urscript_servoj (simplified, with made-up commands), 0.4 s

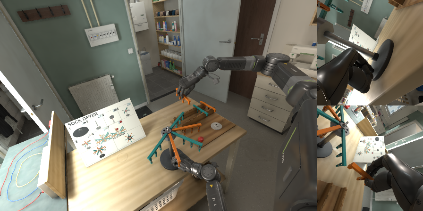R joints 99 69 -91 101 97 -47 -30, 527 -296 310, 38 -7 -92, 54 83 16, 7, tips 15 35 124, 24 57 125, 7 58 125, -10 43 56, -22 42 51. L joints 14 6 -58 94 -52 -58 45, 459 -29 20, 63 23 -74, -75 41 -52, 0, tips 21 -44 80, 17 -51 125, 6 -43 75, -10 -40 66, -22 -38 60. Torso joints 389. Base. Camera 168 351 758, 55 -62 -56, -81 -57 -15
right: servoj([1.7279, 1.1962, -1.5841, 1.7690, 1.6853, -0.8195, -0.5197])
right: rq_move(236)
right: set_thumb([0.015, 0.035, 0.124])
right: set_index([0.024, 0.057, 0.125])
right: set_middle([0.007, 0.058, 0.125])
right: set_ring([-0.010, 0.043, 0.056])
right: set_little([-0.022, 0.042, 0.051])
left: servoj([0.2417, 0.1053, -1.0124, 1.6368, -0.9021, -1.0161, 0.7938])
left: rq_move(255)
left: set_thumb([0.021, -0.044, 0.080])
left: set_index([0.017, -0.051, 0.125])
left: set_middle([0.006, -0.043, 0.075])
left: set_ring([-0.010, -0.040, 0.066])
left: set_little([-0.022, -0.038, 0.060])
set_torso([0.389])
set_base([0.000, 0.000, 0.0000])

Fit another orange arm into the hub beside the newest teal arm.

right: servoj([1.7154, 0.9835, -1.5991, 1.8643, 1.2520, -0.7894, 0.0269])
right: rq_move(255)
right: set_thumb([0.016, 0.044, 0.121])
right: set_index([0.023, 0.052, 0.123])
right: set_middle([0.006, 0.054, 0.123])
right: set_little([-0.021, 0.041, 0.051])
left: servoj([0.2402, 0.1059, -1.0131, 1.6215, -0.8937, -1.0138, 0.7960])
left: set_thumb([0.021, -0.045, 0.080])
left: set_index([0.018, -0.048, 0.123])
left: set_middle([0.006, -0.043, 0.076])
set_base([0.000, 0.000, -0.0003])
